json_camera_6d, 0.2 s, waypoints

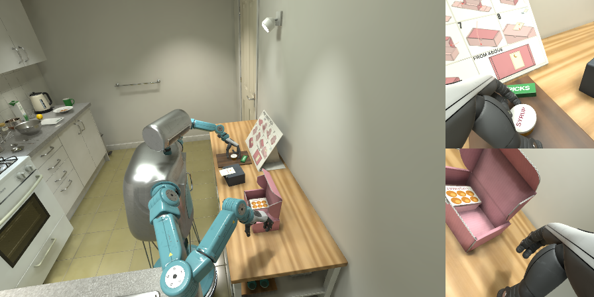R 145 344 921, 6 85 52, 93 -24 29, 66, tips 15 6 124, 21 87 126, 4 87 125. L 78 58 1584, -1 100 2, -100 -1 0, 44, tips 15 -6 124, 15 -87 125, 6 -44 74. Base. Camera 911, -6 -85 -52
{"right": {"position": [0.145, 0.344, 0.921], "rotation": [-0.371, -0.463, 0.805, 0.927, -0.243, 0.288], "gripper": 0.066, "thumb": [0.015, 0.006, 0.124], "index": [0.021, 0.087, 0.126], "middle": [0.004, 0.087, 0.125]}, "left": {"position": [0.078, 0.058, 1.584], "rotation": [0.003, 0.024, -1.000, -1.000, -0.010, -0.004], "gripper": 0.044, "thumb": [0.015, -0.006, 0.124], "index": [0.015, -0.087, 0.125], "middle": [0.006, -0.044, 0.074]}, "base": [0.000, 0.000, 0.000]}

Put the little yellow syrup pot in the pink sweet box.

{"right": {"position": [0.145, 0.344, 0.921], "rotation": [-0.371, -0.463, 0.805, 0.926, -0.243, 0.288], "gripper": 0.066, "thumb": [0.015, 0.006, 0.124], "index": [0.021, 0.087, 0.126], "middle": [0.004, 0.088, 0.125]}, "left": {"position": [0.078, 0.058, 1.584], "rotation": [0.003, 0.024, -1.000, -1.000, -0.010, -0.004], "gripper": 0.037, "thumb": [0.015, -0.012, 0.124], "index": [0.015, -0.082, 0.125], "middle": [0.006, -0.044, 0.075]}, "base": [0.000, 0.000, 0.000]}
